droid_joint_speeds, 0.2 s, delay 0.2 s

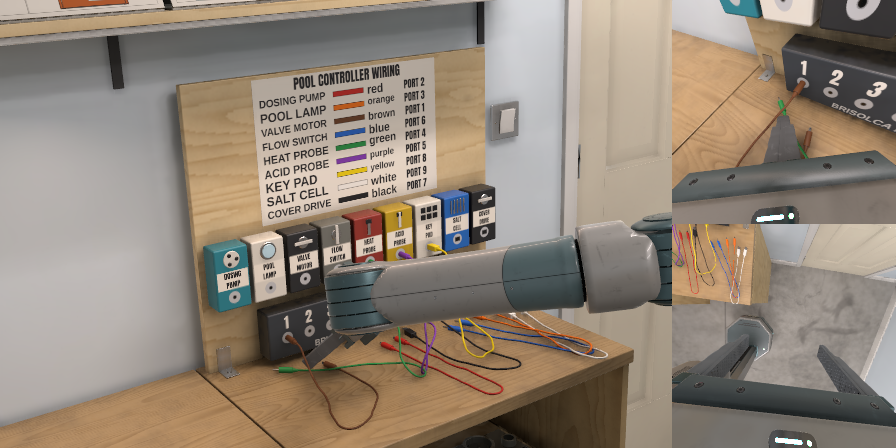R joints -9 135 42 93 -41 108 -147, 424 -378 560, 0 0 -100, 0 -100 0, 128. L joints 77 48 -98 97 31 -78 101, 752 424 33, 58 44 -68, 61 -79 0, 0. Torso joints 667. Base. Camera -643 1184 783, 82 -49 -29, -53 -85 -5

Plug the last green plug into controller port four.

[0.00, 0.00, 0.00, 0.01, 0.00, 0.00, 0.00, 0.00, 0.02, -0.02, -0.03, -0.13, 0.03, 0.10, -0.05, 0.77, 0.002, 0.000, 0.000, 0.00]
